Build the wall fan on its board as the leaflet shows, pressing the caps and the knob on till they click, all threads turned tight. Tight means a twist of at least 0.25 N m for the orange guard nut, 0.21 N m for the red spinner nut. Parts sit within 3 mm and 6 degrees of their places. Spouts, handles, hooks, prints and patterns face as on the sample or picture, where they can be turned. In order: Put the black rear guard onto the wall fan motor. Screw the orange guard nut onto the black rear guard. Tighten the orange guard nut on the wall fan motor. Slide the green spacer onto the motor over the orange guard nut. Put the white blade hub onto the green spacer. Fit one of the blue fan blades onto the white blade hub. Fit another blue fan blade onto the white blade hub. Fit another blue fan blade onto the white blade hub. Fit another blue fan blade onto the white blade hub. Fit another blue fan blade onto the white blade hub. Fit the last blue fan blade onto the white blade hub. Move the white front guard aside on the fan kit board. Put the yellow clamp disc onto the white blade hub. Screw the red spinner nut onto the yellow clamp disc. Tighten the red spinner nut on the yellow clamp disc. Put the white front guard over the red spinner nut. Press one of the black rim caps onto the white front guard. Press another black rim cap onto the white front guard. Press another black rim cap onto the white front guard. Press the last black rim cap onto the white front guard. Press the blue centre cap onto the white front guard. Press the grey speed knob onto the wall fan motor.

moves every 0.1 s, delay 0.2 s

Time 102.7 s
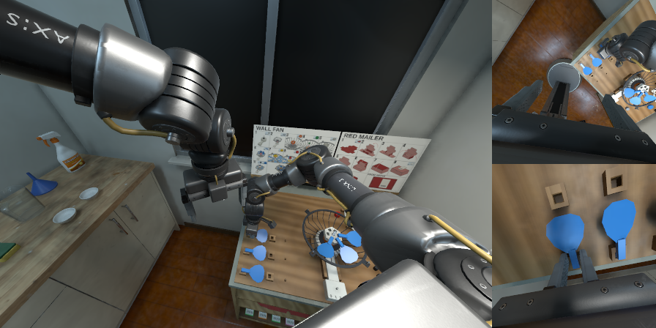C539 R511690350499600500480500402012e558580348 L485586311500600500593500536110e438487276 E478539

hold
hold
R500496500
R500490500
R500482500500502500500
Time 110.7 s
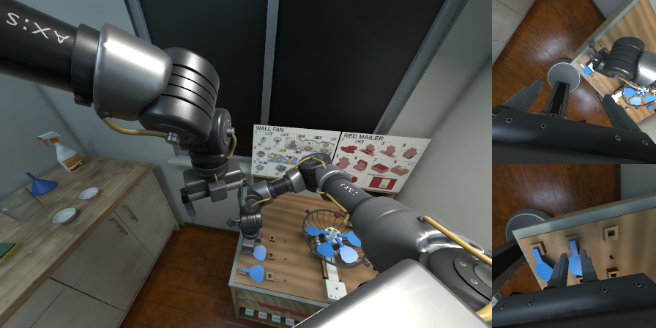C539 R507683331500600500519500598022e559588346 L485586311500600500593500536110e438487276 E478539

R501515500
R500511500
R499506500
hold
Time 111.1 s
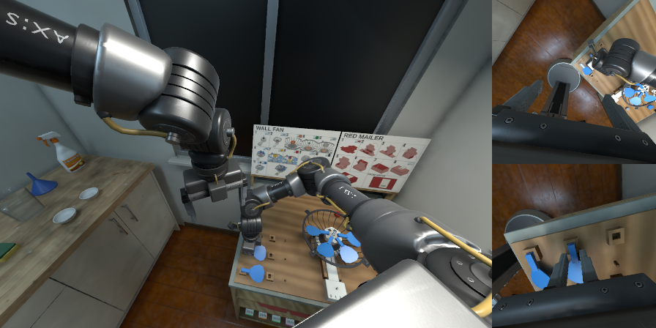C539 R507689331500600500520500598022e558590345 L485586311500600500593500536110e437487276 E478539

hold
hold
R500500500500500500478
hold
hold
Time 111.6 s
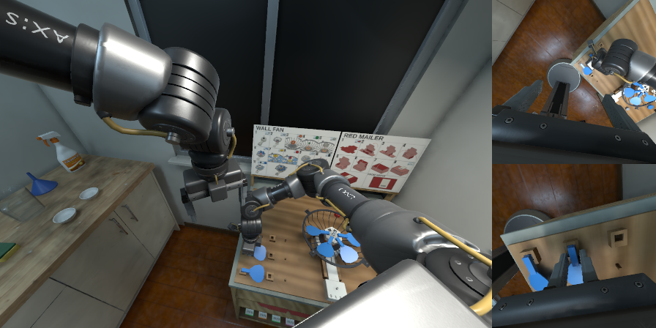C539 R506690331499600500520500598022e558591345 L485586311500600500593500536110e438487276 E478539

hold
R500498500
R500493500
R501485500
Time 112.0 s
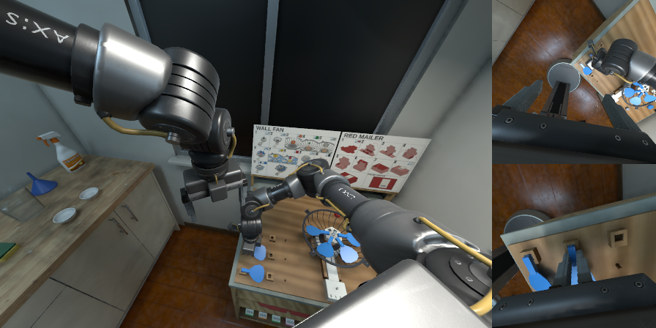C539 R507690331500600500520500598011e558591345 L485586311500600500593500536110e438487276 E478539

R502476501500498500500
R505468504500496500500
R515463512500492500500
R528461520500489499500
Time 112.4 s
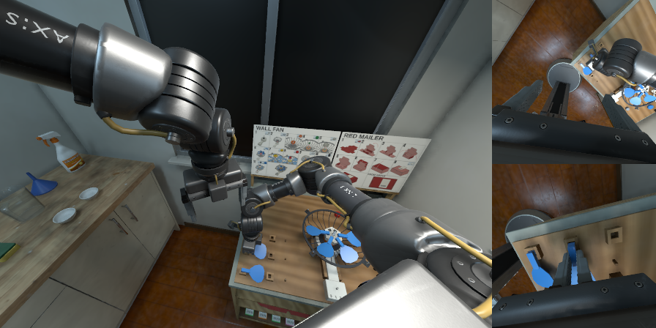C539 R507683331499600500518500598011e560586346 L485586311500600500593500536110e438487276 E478539

R538466527500486499500
R543473530500485500500e545468502
R547480533500484500500e549474497
R549484533500483500500e548479493
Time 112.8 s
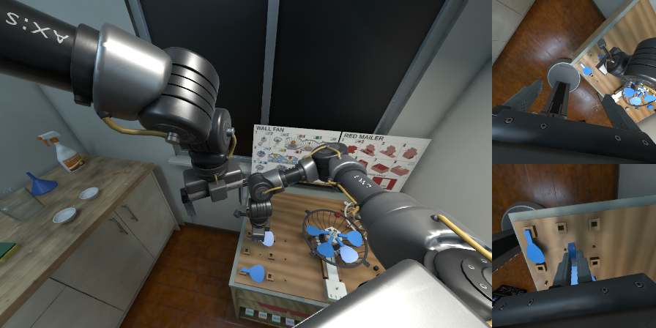C539 R518669339500600500503500600011e575573349 L485586311500600500593500536110e438487276 E478539

R551486530500483499500e547482490
R553486526500483499500e548482487
R554486520500482500500e547482484
R557486514500482500500
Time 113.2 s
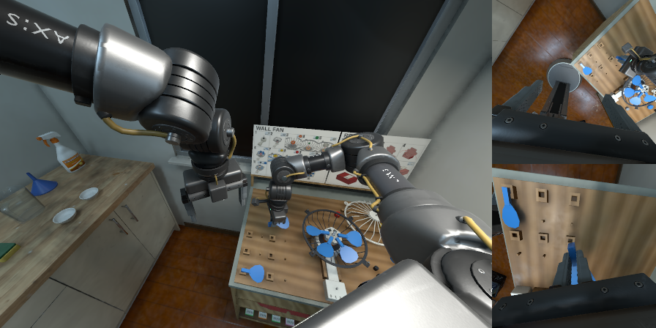C539 R537663351500600500481500598011e593566345 L485586311500600500593500536110e438487276 E478539

R559486506500482500500
R559486498500482499500
R558487491500482499500
R557487486500483500500
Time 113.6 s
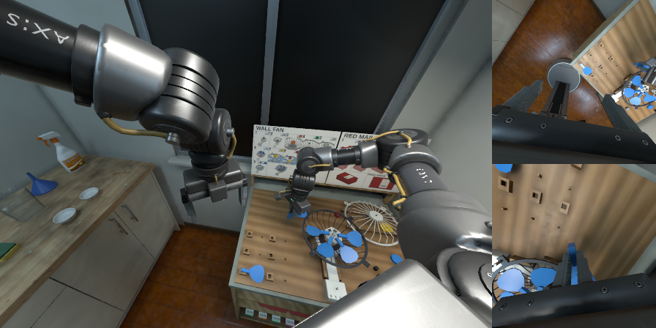C539 R560658356500600500458500591011e613560335 L485586311500600500593500536110e438487276 E478539

R557489482500484500500
R557492480500484500500
R555499480500485499500
R551506481500486500500
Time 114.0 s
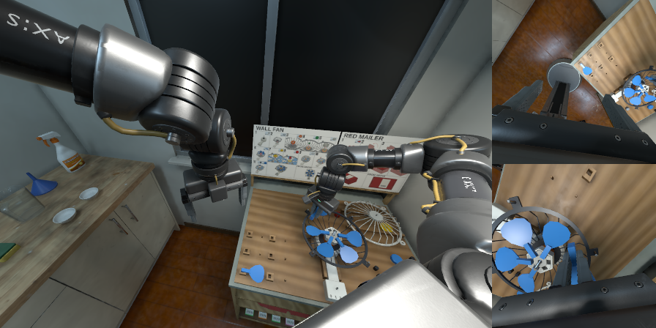C539 R582653350500600500439500579011e631558320 L485586311500600500593500536110e438487276 E478539

R536514486500490500500
R520518492500493500500
R507513498500496499500
hold
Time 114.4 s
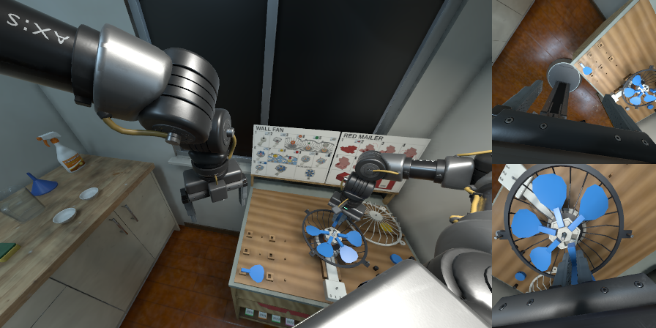C539 R599656344499600500426500568011e639559308 L485586311500600500593500536110e437487277 E478539

hold
hold
R500500499
R500503499
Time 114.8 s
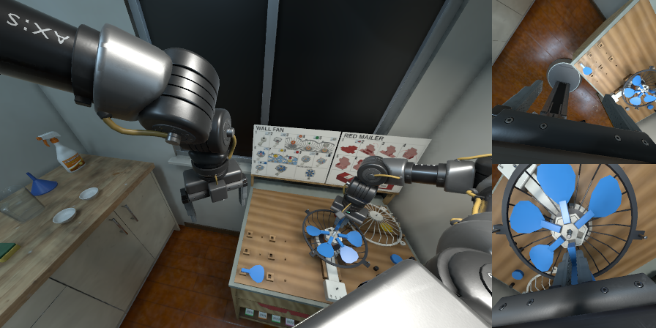C539 R600658343500600500425500566011e640559308 L485586311500600500593500536110e438487276 E478539

R500509500499501498500
R500513500
R499513501
R499511500
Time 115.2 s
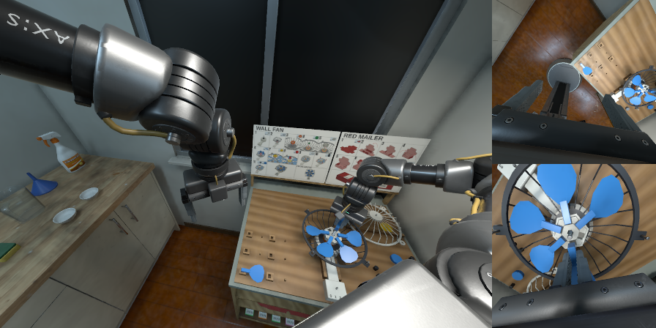C539 R600661343502600499425502566011e638560311 L485586311500600500593500536110e437487276 E478539

R500510499
R500508499
R500505500
hold
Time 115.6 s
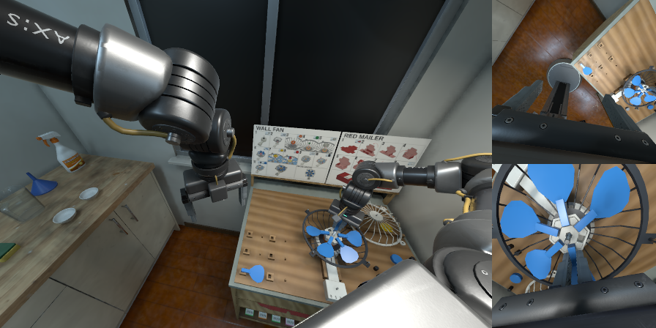C539 R600665343502600499425502566011e637561312 L485586311500600500593500536110e438487276 E478539

hold
hold
R500500499500500500511
hold
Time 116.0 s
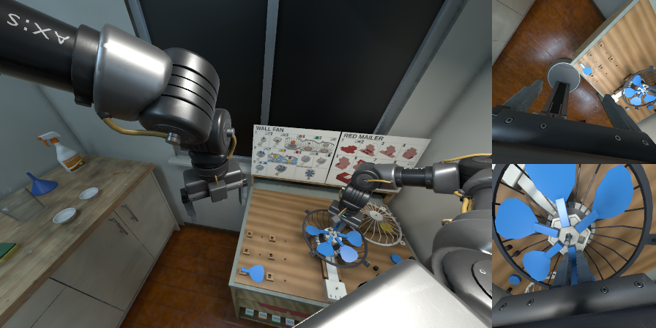C539 R600666343502600499425502567011e637561312 L485586311500600500593500536110e438487276 E478539

hold
hold
R500499500
R500492500
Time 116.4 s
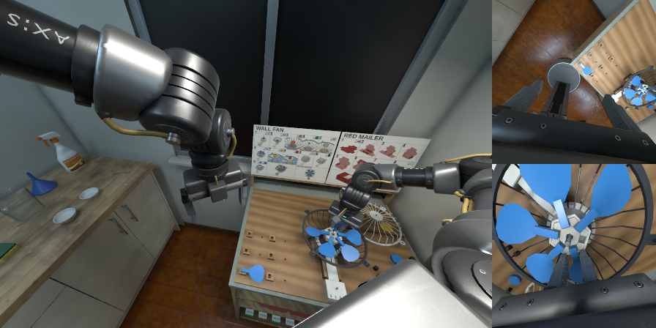C539 R600666343502600499425502567022e637561312 L485586311500600500593500536110e437487276 E478539

R499482500500501500500
R494468498500504500500
R486460495500508500500
R471464491500511500500e496489508
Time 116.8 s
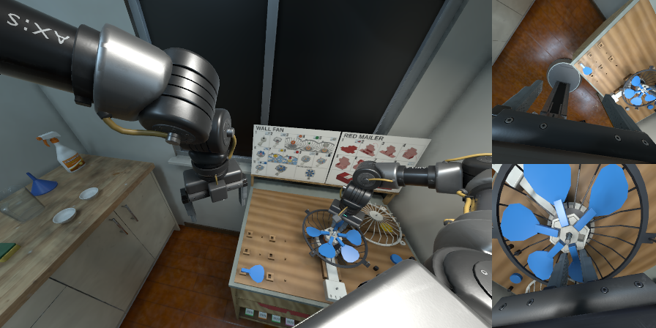C539 R600661343502600499426502567022e638560310 L485586311500600500593500536110e438487276 E478539

R458475486500513500500e486491520
R448491483500514500500
R446504482500515500500
R445514482500515500500
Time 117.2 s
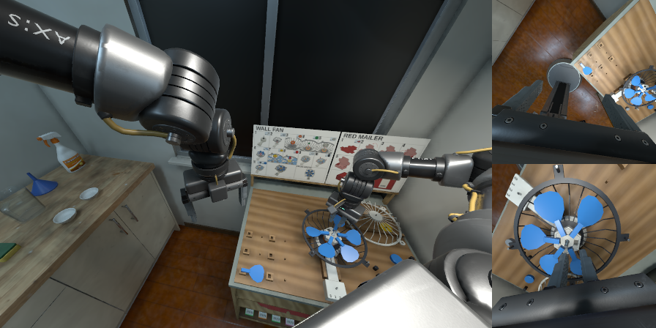C539 R588649339501600499437501578022e634557316 L485586311500600500593500536110e437488277 E478539

R448519482499516500500
R448521481500517501500e453513539
R447521481500517501500
R447521481500517501500
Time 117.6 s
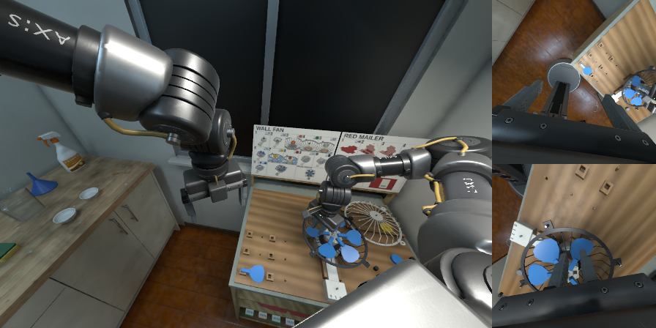C539 R568655332502600499454502589022e618561331 L485586311500600500593500536110e438487276 E478539

R447521482500517501500
R448521482500517501500
R449521482500517500500
R449521482500517500500e434523515
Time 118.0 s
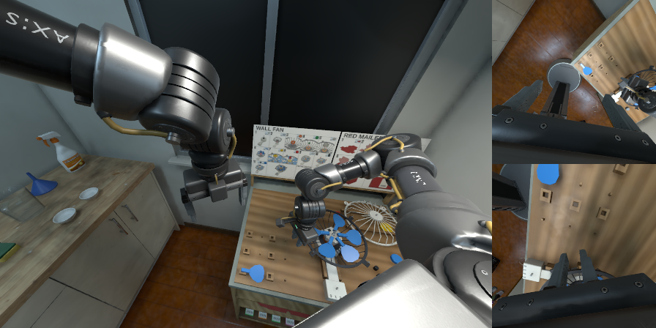C539 R547663326501600499475501597022e596569343 L485586311500600500593500536110e438487276 E478539

R448521482501516500500e436523511
R448520483501515501500e439522505
R448521482500515501500e440524499
R450520483500514501500
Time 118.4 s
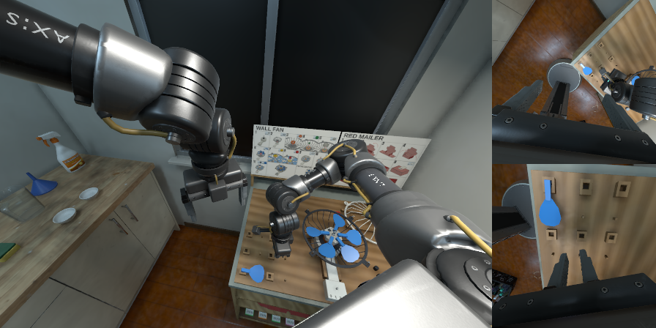C539 R527671319501600499497501600022e571578348 L485586311500600500593500536110e438487276 E478539

R453519483500513500500
R461516486501510500500
R472511490501507500500
R485506495
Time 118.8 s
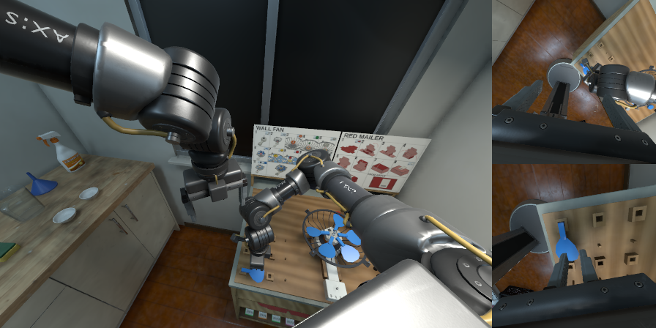C539 R508679313500600499515500599022e551587346 L485586311500600500593500536110e438487276 E478539

hold
R500500500
hold
hold
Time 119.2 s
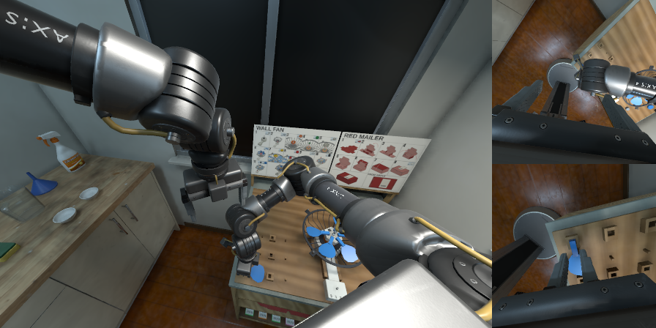C539 R502681311500600500520500598022e547588345 L485586311500600500593500536110e438487276 E478539

R500506500
R501512500
R501517500
R501517501
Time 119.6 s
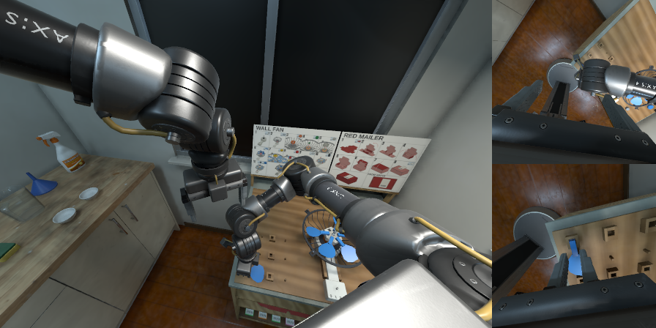C539 R503682311500600500519500598022e547590344 L485586311500600500593500536110e438487276 E478539

R501514501
R501511500
R499506500
hold
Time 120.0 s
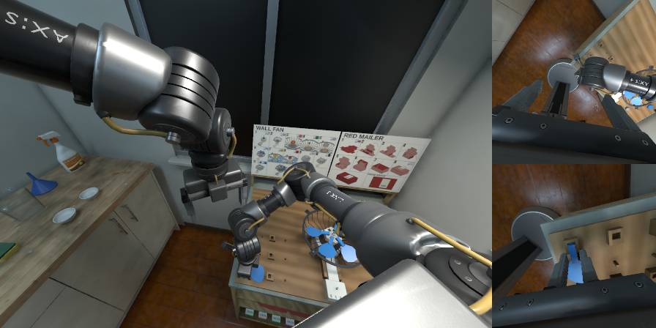C539 R503689311500600500519500598022e548594342 L485586311500600500593500536110e437487276 E478539

hold
hold
R501500500499500501478
hold
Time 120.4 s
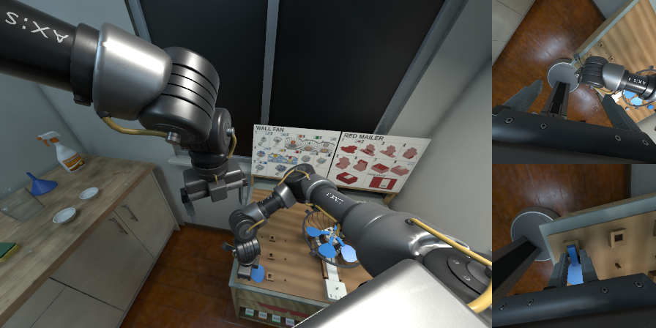C539 R503690311500600500519500598022e548594342 L485586311500600500593500536110e438487276 E478539

R500500500500501500500
hold
hold
hold
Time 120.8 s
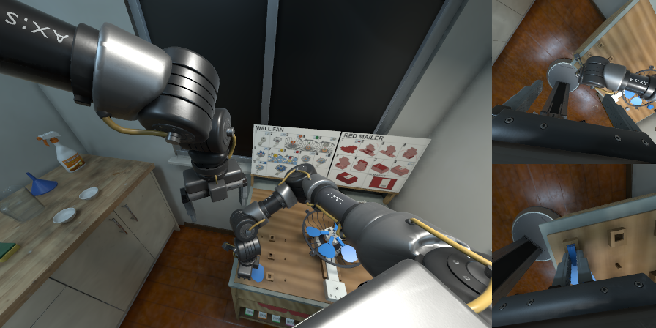C539 R503690311500600500520500598011e548594342 L485586311500600500593500536110e437487276 E478539

Re498496501
Re494491503
Re490486504
R500499499e489485505
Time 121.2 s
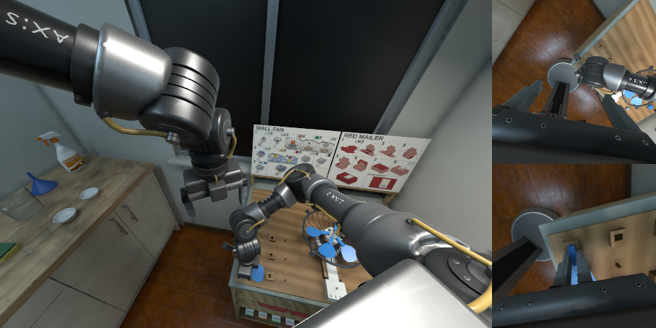C539 R503690311500600500520500598011e548593343 L485586311500600500593500536110e437487276 E478539

R500494500e495489504
R500487500
R501478500500497500500
R502471501500494500500
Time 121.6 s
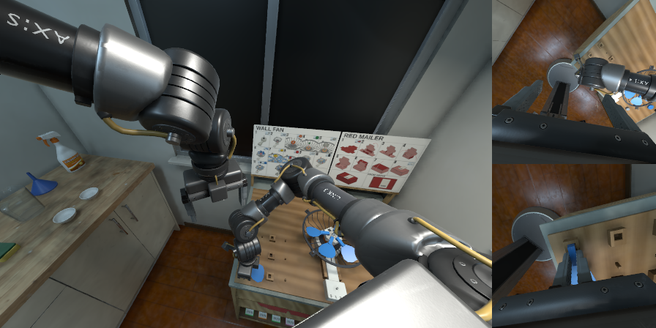C539 R503688311500600500520500598011e545588344 L485586311500600500593500536110e438487276 E478539

R508463504500487500500
R516456507500480500500e508453514
R528456511500473500500e519447514
R538460515500470499500e535452513
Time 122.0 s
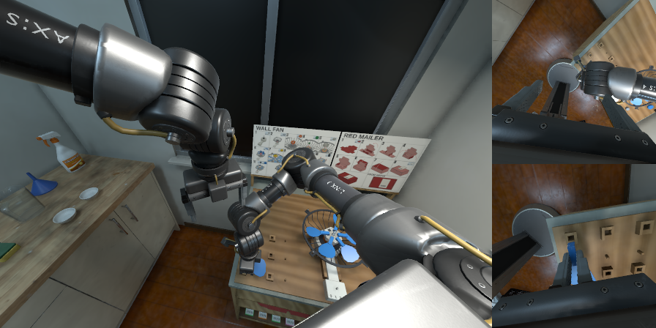C539 R506674313499600500504500600011e547577348 L485586311500600500593500536110e438487276 E478539

R547469517499468499500e552465508
R552476520500466499500
R554483520500466500500
R554487521500465500500
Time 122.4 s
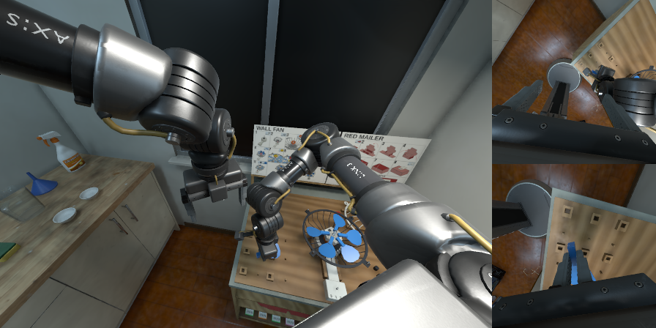C539 R523661319500600500463500593011e565561351 L485586311500600500593500536110e438487276 E478539

R555489522500464500500
R555490522500462499500e570486480
R555491522500462500500e570489474
R554491521501463500500e569497467 Le500501500
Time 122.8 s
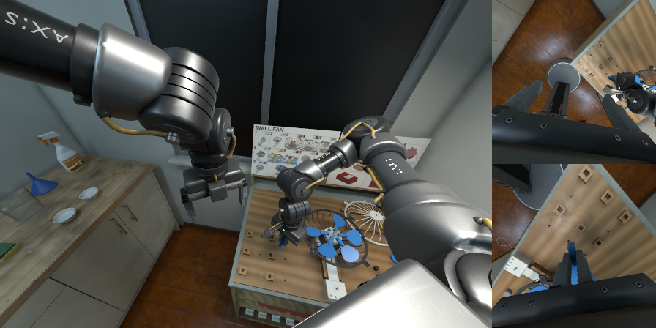C539 R544656327500600499424500565011e593556345 L485586311500600500593500536110e438487276 E478539

R555491521501464500500
R556491522501464499500
R556494522500465499500
R555497522500467499500
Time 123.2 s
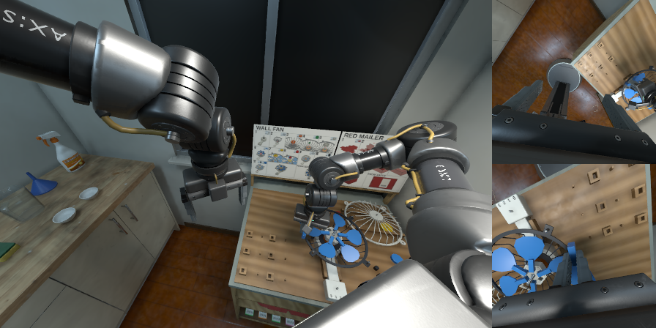C539 R565652335499600500403500522011e618554331 L485586311500600500593500536110e437487276 E478539

R552503521500470500500
R548509519500473500500
R535515513500479500500
R521517508501485499500
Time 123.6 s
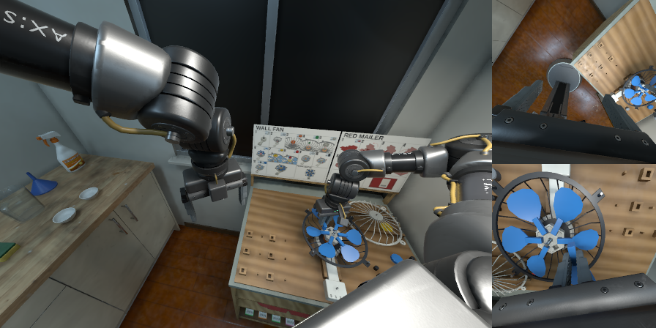C539 R586653343499600499402499482011e632555318 L485586311500600500593500536110e437487276 E478539

R508513503501491499500
hold
hold
R499499500
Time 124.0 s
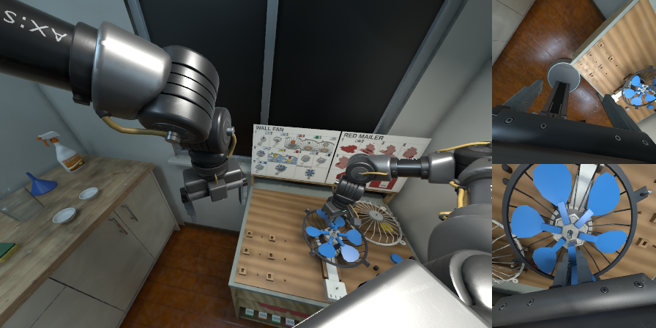C539 R591658345500600500405500468011e634557316 L485586311500600500593500536110e437487276 E478539

hold
R500501500
R499506501501500499500
R498510501501499498500
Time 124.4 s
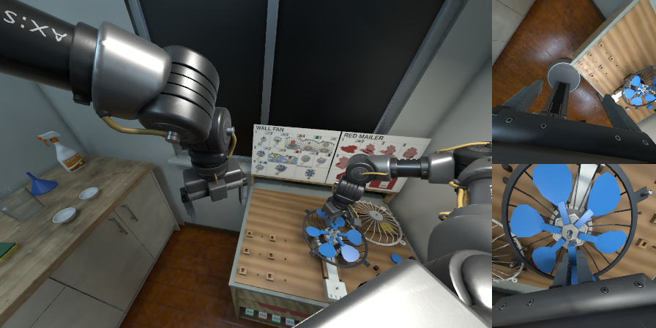C539 R591658345500600500405500468011e634557316 L485586311500600500593500536110e437487276 E478539

R498512501
R499511500
R500511500
R500510499
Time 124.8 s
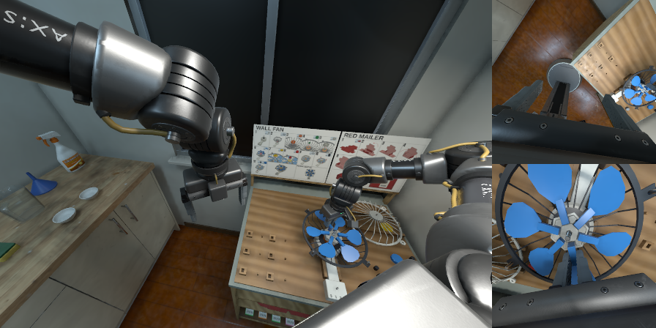C539 R591662345502600501406502467011e632558318 L485586311500600500593500536110e438487276 E478539

R500506500
hold
hold
hold
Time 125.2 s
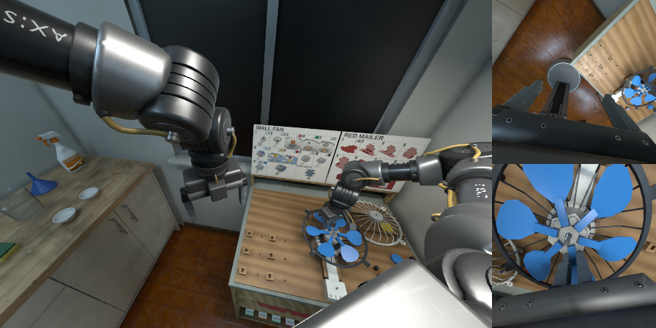C539 R591665345502600501406502467011e631559319 L485586311500600500593500536110e437487276 E478539

hold
R500500499500500500511
hold
hold
hold
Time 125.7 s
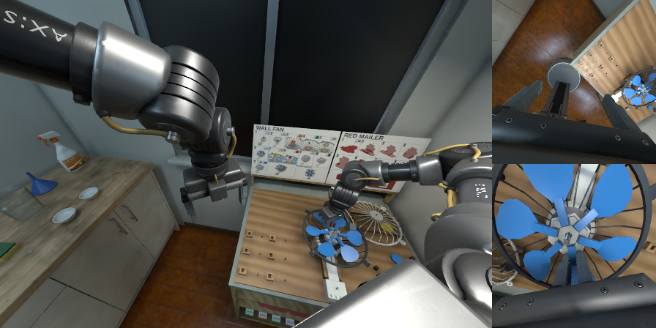C539 R591665345502600501406502467011e631559319 L485586311500600500593500536110e437487276 E478539

hold
hold
R500497500
R500489500
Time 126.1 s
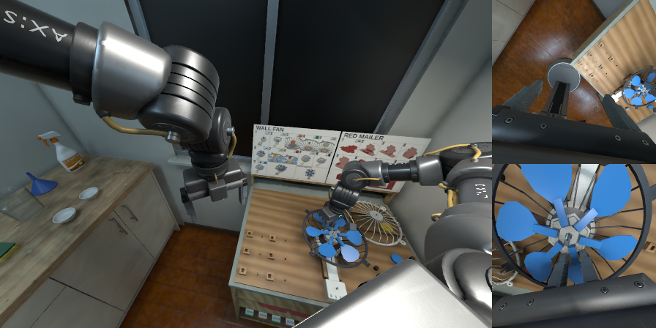C539 R591665345502600501406502467022e631559319 L485586311500600500593500536110e437487276 E478539

R504479502
R514471504
R527470508
R541480511
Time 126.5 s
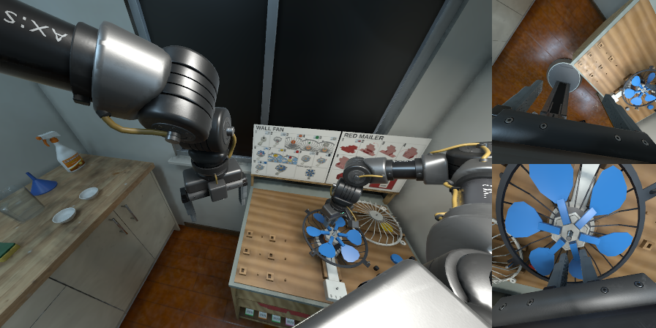C539 R593658346502600501406502467022e634557316 L485586311500600500593500536110e438487276 E478539

R551493514
R556504515
R555509516500501501500
R554512516
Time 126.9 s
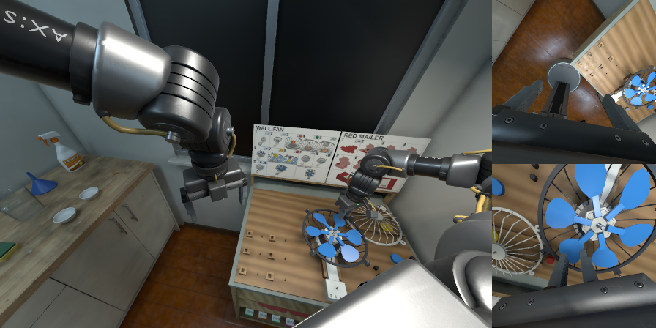C539 R611654351502600501406502467022e640557307 L485586311500600500593500536110e437487276 E478539

R554513515
R554514515
R554515515500500500500
R553515516
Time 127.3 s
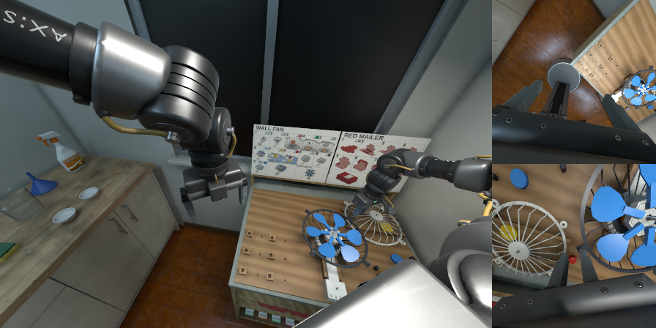C539 R632659357500600500405500468022e642558305 L485586311500600500593500536110e437487276 E478539

R553514516
R551514515
R548513513500500499500
R538510511
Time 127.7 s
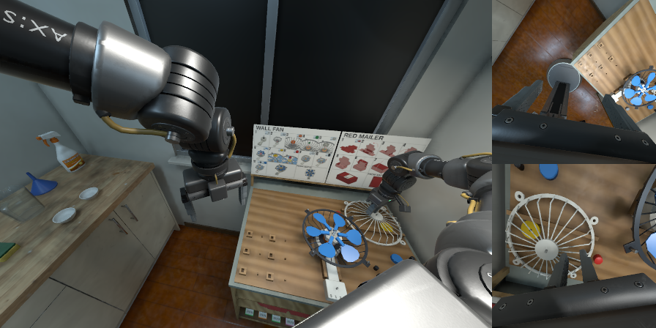C539 R652665362500600500405500468022e637562312 L485586311500600500593500536110e437487276 E478539

R525506508
R512503504
hold
R500500500500500500500
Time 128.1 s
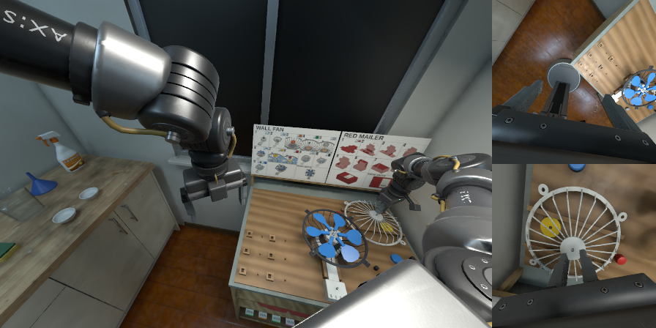C539 R664668365500600500405500468022e630568319 L485586311500600500593500536110e437487276 E478539

hold
hold
hold
hold
